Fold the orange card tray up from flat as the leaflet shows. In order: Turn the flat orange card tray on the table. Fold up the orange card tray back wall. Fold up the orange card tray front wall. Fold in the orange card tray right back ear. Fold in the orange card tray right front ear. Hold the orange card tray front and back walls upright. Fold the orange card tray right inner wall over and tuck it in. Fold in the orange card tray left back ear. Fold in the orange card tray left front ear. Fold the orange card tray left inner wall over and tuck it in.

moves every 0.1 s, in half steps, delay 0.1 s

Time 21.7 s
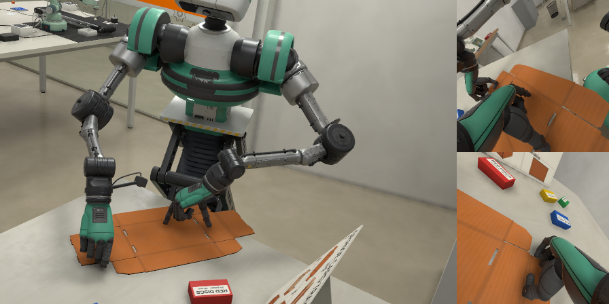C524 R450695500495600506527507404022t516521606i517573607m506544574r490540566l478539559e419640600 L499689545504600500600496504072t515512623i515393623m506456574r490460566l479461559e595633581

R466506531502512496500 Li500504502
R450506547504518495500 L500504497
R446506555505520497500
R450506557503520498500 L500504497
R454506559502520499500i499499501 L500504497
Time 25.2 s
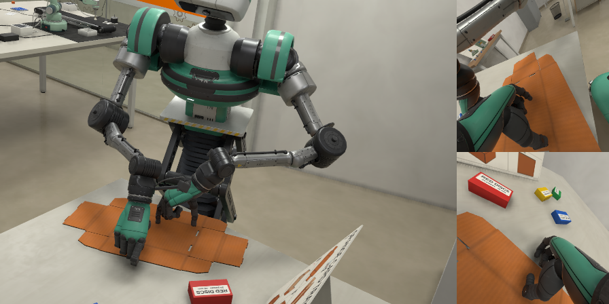C524 R471694505501600508494508401022t516521606i517573608m506544574r490540566l478539559e431644600 L491687541502600500600498506056t515502624i515405625m506456574r490460566l478461560e589635577

R500508500 L501524502
L501522502
L503522500i500498500
hold
hold
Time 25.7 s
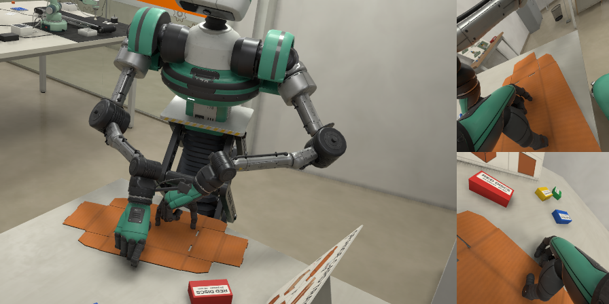C524 R472695505501600507494507400022t516521606i517572607m506544574r490540566l478539559e431644600 L490689541499600499600501506055t515502624i515407625m506456574r490460566l478461560e589636578

R498508501 L503528500t500499500i501497500
R501508504 L503536500
R502508513i499501501 Li500496500
R502508520i499501502 Lt499498501i500495500
R503508525 Li500494500
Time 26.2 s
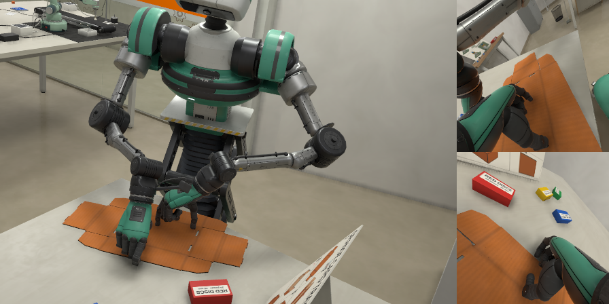C524 R472695507501600507494507400022t516521606i517573607m506544574r490540566l478539559e431645601 L490689541498600499600502505056t515503624i515408626m506456574r490460566l478461560e589636578

R503510525i500499502 Lt499497501i500494499
R501512519i500494501 Li500493498
Ri501490500 Lt499493501i500501500r500500499l501500499
Ri502486498 Lt500483501i501512501m500500497r500500497l501500497
Ri502484498 Lt500479501i501516501
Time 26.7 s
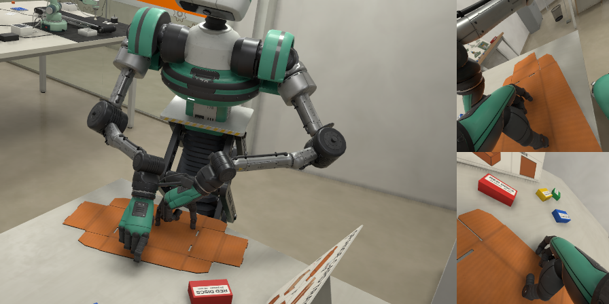C524 R473694510501600506493506400028t516521606i515583610m506544574r490540566l478539559e429647604 L490689541499600499600501505055t516503625i515408626m506456574r490460566l479461559e589636578

Ri502483497 Lt500483501i501512501m500500497r500500497
R500512510i503481496e493500500 Lt500485501i500510501m500500497r500500497l501500497
R499508513i503480495 Lt500489501i500507501m500500497e497502500
R500500514i503479495 L507538503t500492500i500504500m500500497r500500497
R502492513i504477494 Lt499494500i499502500m500500497r500500497l500500498
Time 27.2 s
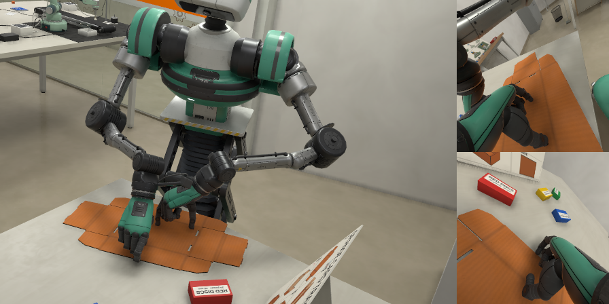C524 R472694510500600506493506400027t516521606i515582610m506544574r490540566l478539559e428647604 L490689541498600500600502505053t516501625i516409626m506456569r490460561l479461555e589635578

R505482514i504475492 Lt499495500i499500500m500500497r500499498l500499498
R505478518i504474490 Lt500496501m500500499l500499499
R507478524i505473489 Lt500497501i499499500m500500501r499499501l500499501
R510482528t500498500i503483496 Li498498500m500500503r499499502l500500502
R508484519t500501500i501490499m500500499r500500499l501500499 Lt499498500m500500503r500500503l500501503
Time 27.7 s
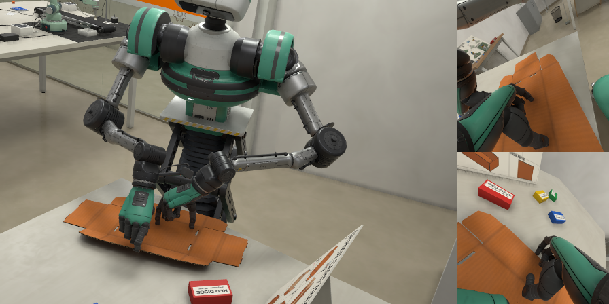C524 R472687512500600506492506400027t516521606i515581610m506544574r490540566l478539559e427646604 L490689542498600500600502505054t516502624i517410626m506456567r490459560l479460554e589635578

R505488507i501492500m500500498r500500498 Li498497500m500500503r500500503
R501494487t500501500i501492499m500500499r500500499 Lm500500503l500501502
R497502471504498499500t499497501i500499499 Lr500500502
R493520466506498498500t499493503i499505500m500500502r500500501l500500501 Ll501500501
R494538470506500498500t500498500i500501498 Lm500500501l501500501
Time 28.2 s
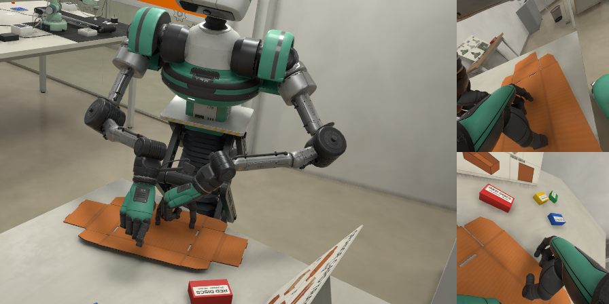C524 R473685510501600509494509401025t516520607i516575609m506544573r490540565l479539558e428645602 L490689542498600499600502505053t515501624i516409626m506456571r490459563l478461557e589635578

R497542478506500498500t499494503i499504502r500500501 Li499497499r500500501
R499540488504500499500 Ll500500501
R500528500 Lm500500501
R501514512
R503506522i500501500
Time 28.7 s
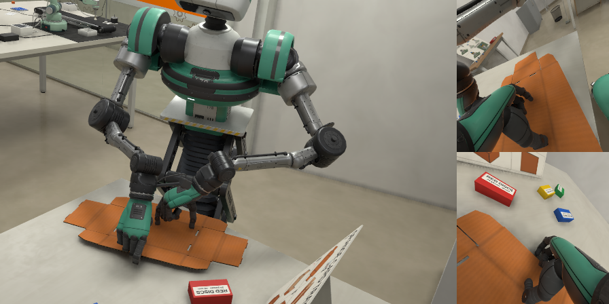C524 R472693508502599512494512401034t515513610i515580611m506544574r490540566l479539559e431644600 L490689542499600500600501505053t515501624i517408625m506457573r490459565l479461558e589635578

R503502529
R505490528
R505472521 Lt499500500
R503458522509500499500i500498500
R503456529517500496500i501496500
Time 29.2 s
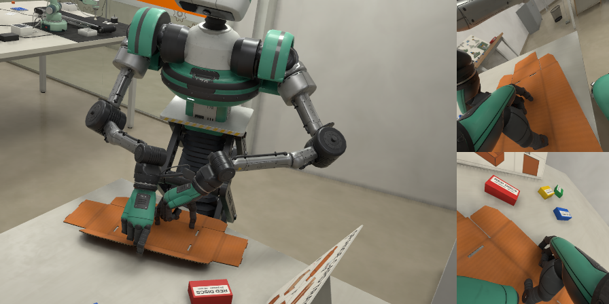C524 R474689516501599513494513401036t515513610i515584612m506544574r490540566l479539559e428647604 L490689542499600500600501505054t516501624i517409625m506456573r490459565l479461558e589635578

R499462537524498496500i501494499e490488490
R494470543528498495500i501492498
R482484547528500495500i501488498
R469498546527502496500i500485498
R464512542519502496500i500488498
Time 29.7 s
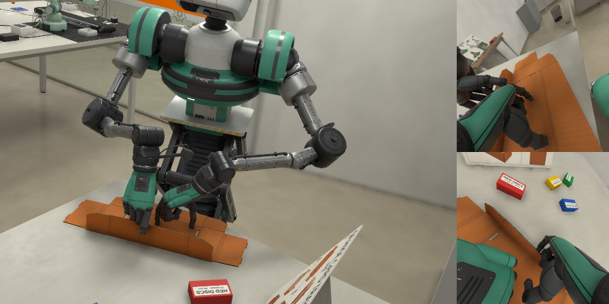C524 R473680526505595532495532405037t515513610i516586611m506543574r490540566l479539559e426645603 L490689542499600500600501505053t516501624i517408625m506456573r490459565l479461558e589635578

R465520537510500498500i500490498
R474518523507500500500
R489512508i500495500
Ri500498501
Ri500499501
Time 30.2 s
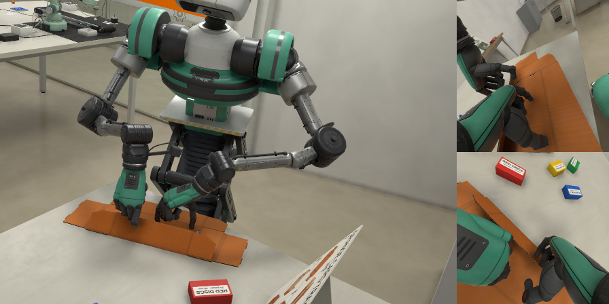C524 R467682535507591540495541409032t515513610i516576609m506544574r490540566l479539559e421647608 L490689542499600500600501505054t515501624i517408625m506456573r490459565l479461558e589635578

Ri499500501
R496504498500498500500t500499502i499503504
R490492500492494503500i499504504
R483478500484492509500t500498503i499506505
R484470499481488508500i500504504
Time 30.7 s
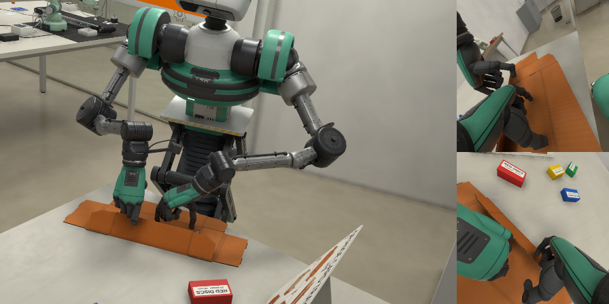C524 R465680535504593536497536407035t515512612i515580613m506544574r490540566l479539559e420647609 L490689542499600500600501505054t515501624i517408625m506456573r490459565l479461558e589635578

R490470497482484503500t500498503i500503504
R497470495484480501500i500501503
R498474494486478500500t500499502 L508532497
R501486494489478498500 L509512499r500500501
R502498496493478497500t500499502 L507486500m500500501l500500501
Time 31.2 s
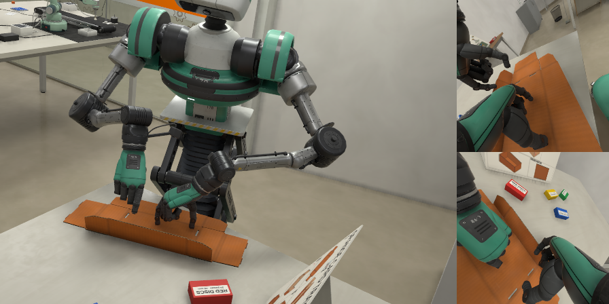C524 R463672534497598520513520403040t515509616i514585619m506544574r490540566l479539559e414646612 L490689542499600500600501505053t515500624i517407625m506456573r490459565l479461558e589635578

R502502499495476496500 L504468502t500502500i499498500
R504500502495476496500t500498502i500501500 L501460504499496498500t500499500i499501500m500500501r500500501
R505502504495476496500 L500474510500484500500t500499500
R504506502495476496500t501499501i501501501 L498490514498470501500t501496500i500504500
R503508500494478499500 L497498520498464501500t500495501i500506501
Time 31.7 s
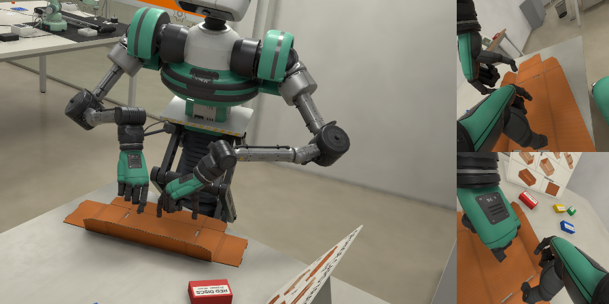C524 R464672534496599514535515408043t515507618i514586619m506544574r490540566l479539559e410645614 L491682543501600500599499514054t515500624i515406625m506457574r490459566l478461559e591633578

R504508502494478499500t500499502i500501502 L494498523500464503500t501487501i501513501m500500498r500500498l501500498
R504508502495476496500 L493498525500464503500t500498499i500503498m500500501r500501500l501500500
R504508499495476496500t500499502i500501502 L492498527498464504500t500497499i500502500m500500501
R504508499495478496500 L492498530498464504500t500487499i500512499m500500499r500500499l500500499
R504510499495478496500t500499502i500501502 L493500529500464503500t500501498i500501493m500499500r500500501l500500501
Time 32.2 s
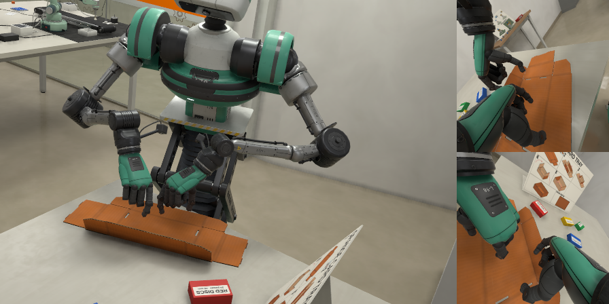C524 R466674533495600508555510417045t515506620i515588621m506544574r490540566l479539559e408645616 L489681550498600499588503547042t515493624i515414625m506457574r490460566l479461559e594637584

R506512498496476498500i500501502 L494506526498464501500t500501493i500499492m500500501
R505514497496476498500t500498502i500502503 L493510525496464501500t500506492i500493492m500500501r500500501
R507518495498476497500t502498502 L494512526496464501500t500501493i500500492
R507522495498476497500t500498502i500502502 L494516526498464501500t500496491i500504493e480532527
R508524494498476497500 L493518529497464502500t500494491i500504492e476532529
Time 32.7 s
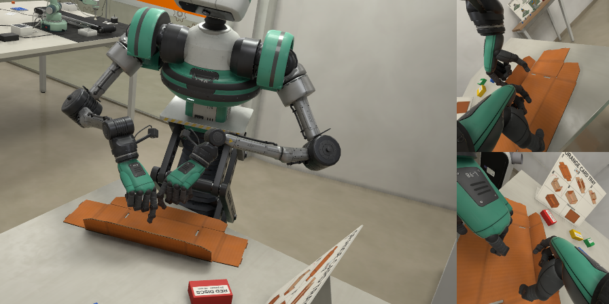C524 R467677533496600504571506430048t515504623i515590625m506544574r490540566l479539559e407644616 L488683556497600496569505572039t515491616i515417615m506456574r490460566l479461560e590645591

R508524494498476497500t499498500i500501500 L493518529496464501500t500494492i501504495
R508524494498476497500t500499500 L493520529496464501500t501496495i501504497
R508522494499478498500 L491520526498466501500t500498499
R505514497499488498500 L494512516498480501500t501492498i501508498m500500497r500500498l500500498
L499504506t500498500i500501500m500501500r499500500l500500499
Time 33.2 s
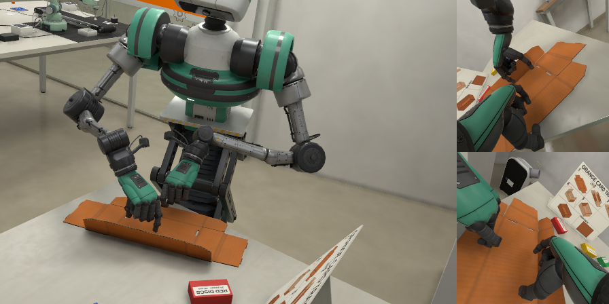C524 R469684531498600502586503448051t515502624i515592625m506544574r490540566l479539559e409644613 L486688563496600493539508591027t516483607i516424607m506456574r490460566l479461560e583654600

Lm500500501l500500501
Lr500500501l500500501
R500504500 L500502500
R500524500 L498516501t500501500
R498544501500498500500 L500530503
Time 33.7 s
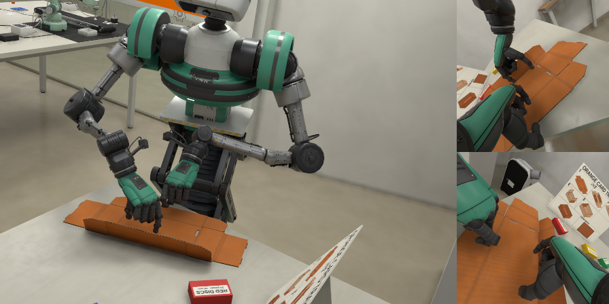C524 R469685531498600501586502448051t515502624i515592625m506544574r490540566l479539559e409644613 L486689564496600492539509592025t516481607i516425607m506456575r490460566l478461560e582655601

R498542501 L501528502
R500530500 L501518502
R497536502i500502500 L499510498
R497542502 L500508493502498499500
Ri500504501 L499506484
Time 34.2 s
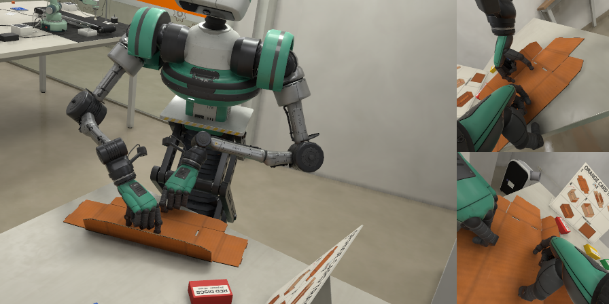C524 R470690530500600499586500449051t515501624i515589625m506544574r490540566l479539559e411646614 L486694564496600492539509592025t515481606i516425607m506456575r490460566l478461560e582655603

R495544503 L496506476
Rt500502501i500506501 L493508473
Ri500507500 L496506473
Ri500508499 L498506480
Rt500502501i500509499
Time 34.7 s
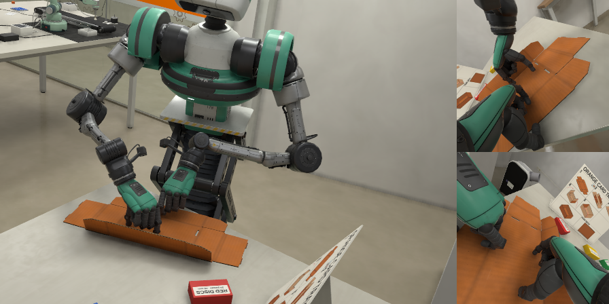C524 R470690530501600499586499449050t515501624i515588626m506544574r490540566l479539559e411646614 L485693561497600492538508592027t517483607i516425607m506456575r490460566l478461560e580655601

Rt500507501i500502500 L501508487
Rt501513500i501494500m500500497r500500497l500501498
Rt501519500i501487500l501500497 Lt500498500
Rt501522500i501484500m500500497r500500497l501500497 L499506484
Rt501518500i501487500m500500497r500500497l501500498 L498502480
Rt501513500i501492500m500500497r500500497l500500498 L499496481t499497499e501494487
Rt501509500i501496500m500500497l500500498 L497488482t499495498
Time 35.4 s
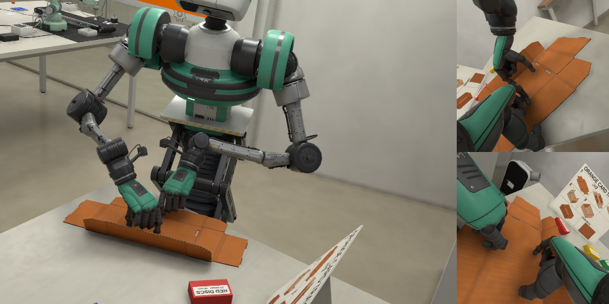C524 R470690530500600499586499449048t514502624i514587626m506544571r490540562l479539556e411646614 L485693560497600493539508592029t517484607i516425607m506456575r490460566l478461560e580655600

Rt501506500i501498500m500500497r500500497l500500498 L497478482496500501500t498494497
Rt501505501i501499501m500500497r500501498l500501498 L495468479494500502500t497493497
Rt500503501i500500501m500500499l500501499 L495468472491500504500t497493496
Ri501501501m500500501r500501501l500501501 L494468467489500505500t497497499i500501500
Rt501501500i501501500m500500503r500500502l500500502 L494470467489500505500t498496499i500504499m500500498r500500499l500500499
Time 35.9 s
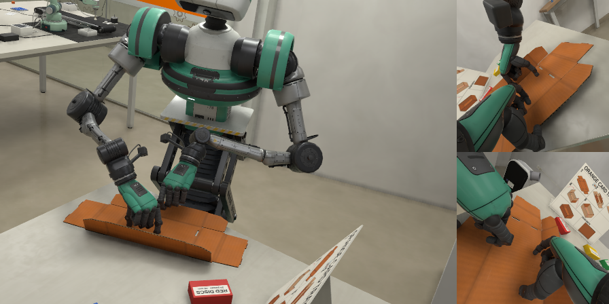C524 R470690530500600499586500449048t514503624i514588626m506544566r490541559l479540553e411646614 L484688559496599489539512591029t517485609i516425607m506456575r490460566l478461560e580654599

Ri502502500m500500503r500500503l500499503 L494472470489498505500t498494499i500505499m500500497r500500498l501500498
Rt501500500m500500503r500500503 L496474483t498494498i500502500m500500498
R495544506l501499502 L500478497494500502500t498496499i499496502m500500501r500499500l501500500
Rm500500502r500500502 L501496516495502503500t499505503i498490506r500500501l500500502
Ri501503500l500500501 L504514524495500503500t500501499i499495500m500500502
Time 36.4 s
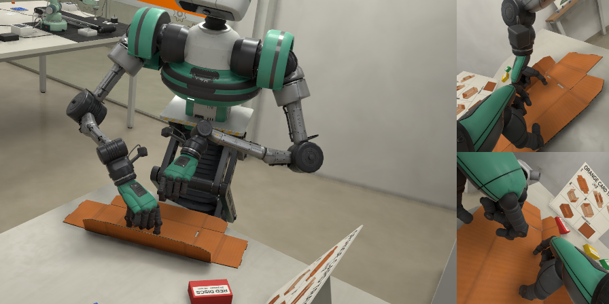C524 R470690530500600499586500449048t515503624i514588625m506544570r490541563l479539556e411646614 L484680556492598481538521590024t516482608i517428607m506456572r490460565l479461558e581654598

Rm500500502l500500501 L506530523494500502500t500505503i499493504r500500501l500500501
L503538518494500502500t500504503i500496504
Rt501499500r500500501 L502542510494500502500e512500514
R495544506505500504500 L502540503e509498506
Rl500500501 L499526491t500501501
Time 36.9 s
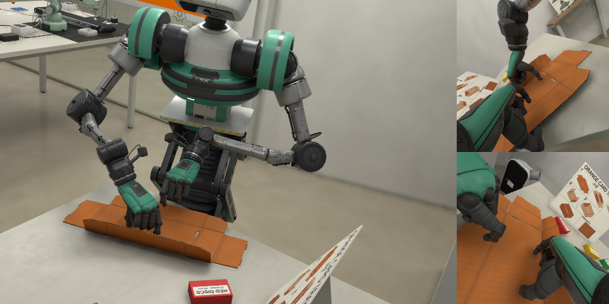C524 R470690530500600499586500449048t514503624i514588625m506544573r491541564l479539558e411646614 L485687562490596475537527589037t515489612i515417614m506456574r490460566l479461560e585654603

L495510479
L493506469
L492502461
L495488465498500501500t500501502
L496470466495500503500
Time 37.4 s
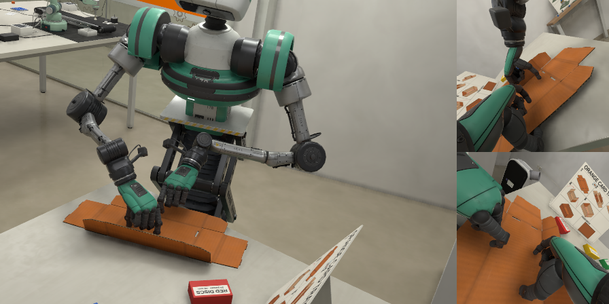C524 R470690530500600499586500449048t514503624i514588625m506544573r491541565l479539559e411646614 L484690558490596475538527589037t516490613i515417615m506456574r490460566l479461560e583654602

L500460466495498503500t499499501
L505460458492496503500
L512466448492494503500t498496499
L517474441497492502500t496495499e507488478
L526486440503488498500t495494498e504486475
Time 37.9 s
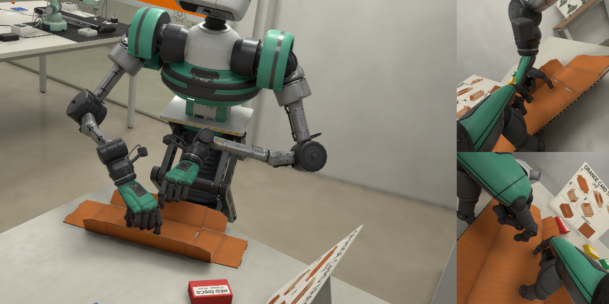C524 R470690530500600499586500449048t514503624i514589625m506544573r491541565l479539559e411646614 L484682550488594470535533588041t518493615i515417615m506456574r490460566l479461560e584653599

L534498437511484495500t495494498
L536508440517484496500t495494498
L534512447518484495500
L524510464514490495500t496496498
hold
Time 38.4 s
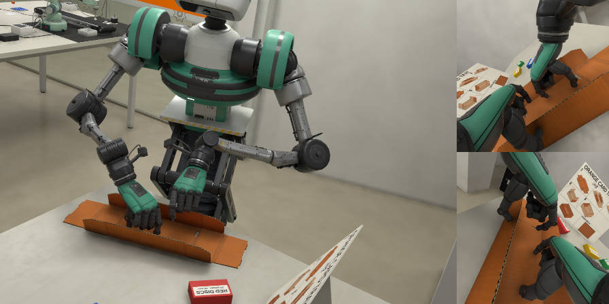C524 R470690530500600499586500449048t514503624i514589625m506544573r491541565l479539559e411646614 L493680536494597478523523595037t515489614i515417615m506456574r490460566l479461560e584651594

hold
L500502490
Lt501501501i500499500
Lt502506504i500493501m500499505r500500501
Lt502519507i501478501m499490521r499499515l500501505
Lt502534502i503467497m498456539r497477541l499494529
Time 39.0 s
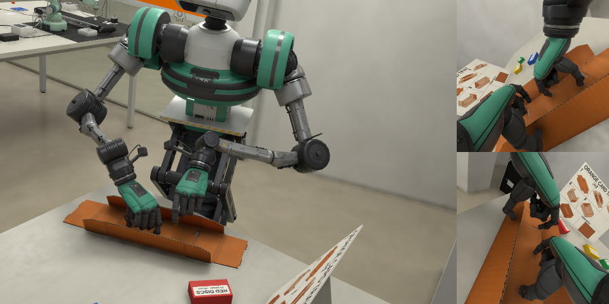C524 R470690530500600499586500449048t514503624i514588625m506544573r491541565l479539559e411646614 L494680535495598480522521595040t514491614i515416615m506456575r490460566l479461560e583650593

Lt499539491i506462491m498423530r496435545l494461545
Lt499528488m499424511r497418525l490420524
Lt498514491i503486494r500436501l490423498
Lt500507493i501496498l494452478
Lt499503494r501486492l500485485
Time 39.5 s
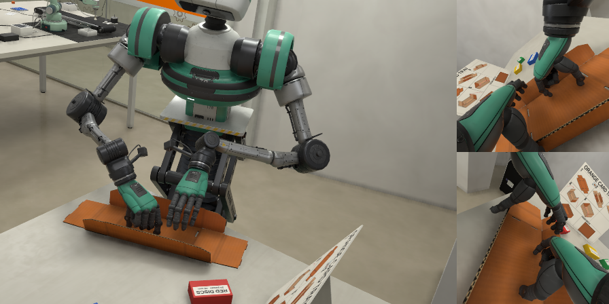C524 R470690530500600499586500449048t514503624i514588625m506544573r491541565l479539559e411646614 L494681534495598480522521595096t515535609i521371607m504374611r486383612l469391599e583650593

L499502491t499501496m500499499
L495498465503500498500t500501498l501496495
L490494436506502498500
L488504435515502497500t502500499
L489516449521500495500
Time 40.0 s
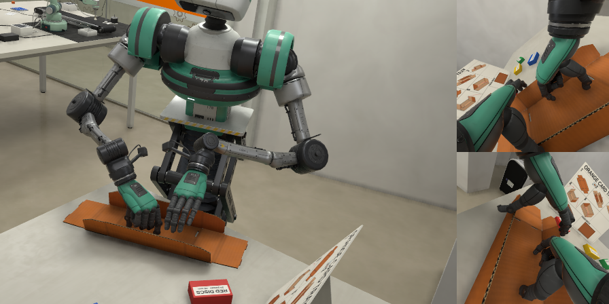C524 R470690530500600499586500449048t514503624i514588625m506544573r491541565l479539559e411646614 L493680528496598482523519596096t514537605i521370607m504370608r487369604l470376585e581650590

L494522470525498494500t501500500
L498524487525500494500t502500500
L500516493515500497500
hold
Lt501499501
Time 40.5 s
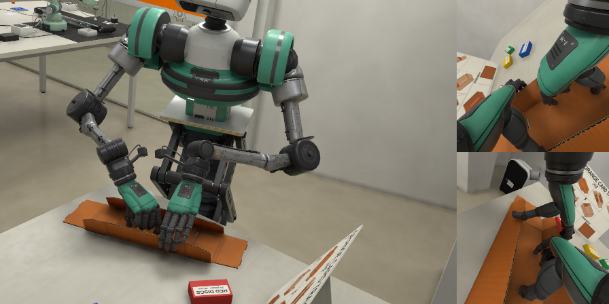C524 R470690530500600499586500449048t514503624i514588625m506544573r491541565l479539559e411646614 L492684523500600501523499597096t515537605i521370607m504370608r487369604l469375584e574648584

L499504496500500500500
hold
hold
L501500509503500498500t500499502
L504494524506500498500t500498502e510496500
L506492530504500499500
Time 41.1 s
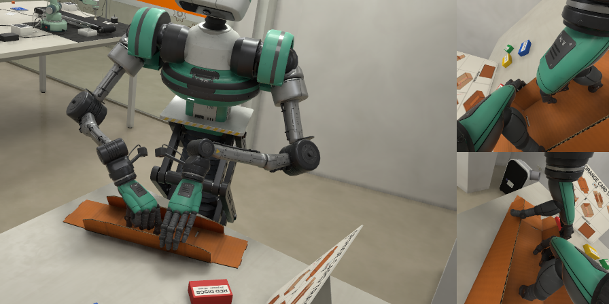C524 R470690530500600499586500449048t514503624i514588625m506544573r491541565l479539559e411646614 L492683525501600503523496597096t515537606i521370607m504370608r487369604l469375584e574648584

R494542509 L507492527
R494534509i501504501m500500501 L504498517
R493526507t501498501r500500501l500500501 L501506504
R493516505t501493501i502508501m500500501 L498516501494500502500i499504503r500501501
R489504505t501496500i502504500m500500501 L500522500490500502500i499505504
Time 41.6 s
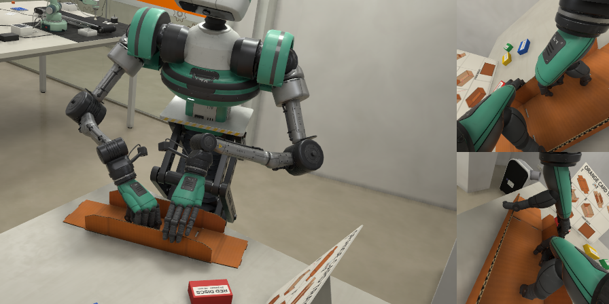C524 R470690530499600499586500449047t514505624i513590626m506544573r491541565l479539559e410646615 L494682530501600504523496597096t516537606i521367605m504369608r487368604l469375584e577648585

R471474511t501496500i503505500 L501522502491500501500
R452442512503500500500t501501499i502501499 Lt500498501i500505503
R449432504496500491500t500503500i500498500
R459436497491500480500t500515501i500486501m500500498r499500498l500500498 Lt500498502
R467440491485498472500t500503500i500496500m500500501r499500501l500500501
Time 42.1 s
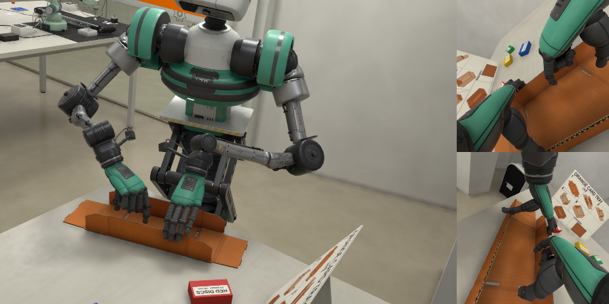C524 R460678532503600498586496449052t515501624i515594626m506544574r491541565l479539559e404643618 L493682530500600501523499597096t514537605i520372607m504369608r487369605l469375584e577649586

R469446487483498468500t500502496i500498497m500500501l500500501 Li501501501
R469454487481500467500t500500492i500500493m500500501 Lt501498502
R465464485481500467500t501504497i500496498
R459484473481498467500t501515500i501484499m500500497r500500498l501500498 Li501501501
R452502460480498465500t500501498i500497493m500500499r500499500l501500500 Lt502498502
